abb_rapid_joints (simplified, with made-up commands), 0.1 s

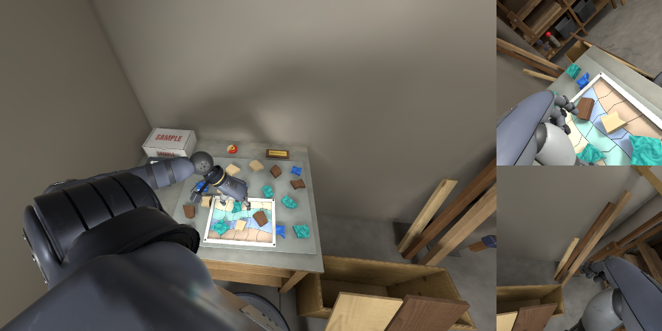R joints 52 73 -25 118 -109 90 -146, 487 -362 438, 0 0 -100, 100 0 0, 96, tips 15 -12 123, 21 106 124, 4 106 125, -13 107 122, -28 104 102. L joints -23 56 0 116 78 -56 -51, 339 301 103, 0 1 -100, -46 89 1, 54, tips 15 0 124, 15 -94 125, 6 -44 74, -10 -40 65, -22 -39 59. Torso joints 829. Head 40 50. Camera 109 50 736, 49 41 -77, 64 -77 0
T_ROB_R: MoveAbsJ [52.4,72.6,-25.4,118.3,-109.2,90.0,-145.6], v10, fine, tool0;
T_ROB_R: g_MoveTo 96.0;
T_ROB_R: Set_thumb [14.9,-12.0,123.1];
T_ROB_R: Set_index [21.1,105.6,124.2];
T_ROB_R: Set_middle [3.9,106.3,125.3];
T_ROB_R: Set_ring [-12.5,106.7,121.6];
T_ROB_R: Set_little [-28.2,104.3,102.2];
T_ROB_L: MoveAbsJ [-23.2,56.5,-0.4,116.3,77.9,-56.2,-50.6], v10, fine, tool0;
T_ROB_L: g_MoveTo 53.7;
T_ROB_L: Set_thumb [15.2,0.0,124.4];
T_ROB_L: Set_index [15.1,-93.6,125.3];
T_ROB_L: Set_middle [5.7,-43.8,73.9];
T_ROB_L: Set_ring [-10.2,-39.8,65.5];
T_ROB_L: Set_little [-21.6,-39.4,59.2];
Set_torso [828.8];
Set_head [40.0,50.0];

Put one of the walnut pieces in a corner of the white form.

T_ROB_R: MoveAbsJ [52.3,72.6,-25.4,118.2,-109.2,89.8,-145.7], v10, fine, tool0;
T_ROB_L: MoveAbsJ [-4.7,52.2,-16.0,107.8,80.8,-66.1,-65.5], v800, fine, tool0;
T_ROB_L: g_MoveTo 54.3;
T_ROB_L: Set_thumb [15.2,0.6,124.3];
T_ROB_L: Set_index [15.1,-94.1,125.2];
T_ROB_L: Set_middle [6.5,-43.5,74.5];
T_ROB_L: Set_ring [-10.2,-39.8,66.5];
T_ROB_L: Set_little [-21.3,-39.5,59.2];
